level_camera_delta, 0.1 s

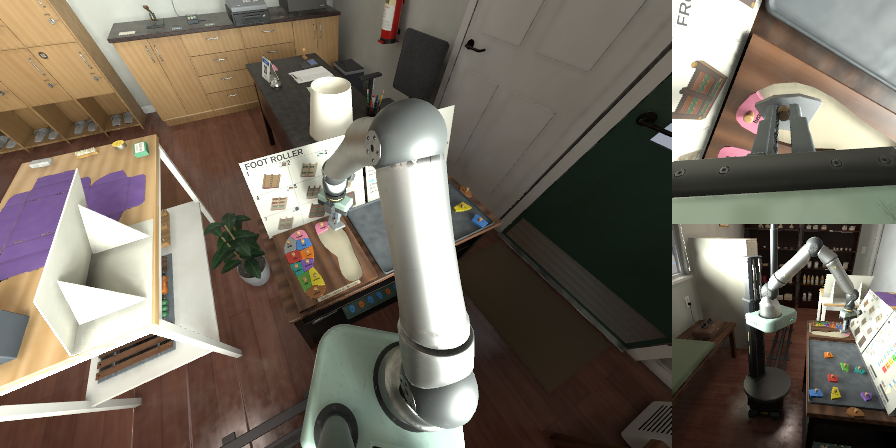R -4 653 498, -1 100 0, 85 0 -53, 11. Base. Head 10 54. Camera 734, 0 81 59, 100 0 0

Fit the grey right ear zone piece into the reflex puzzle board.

R501513500500501499489 B500500500
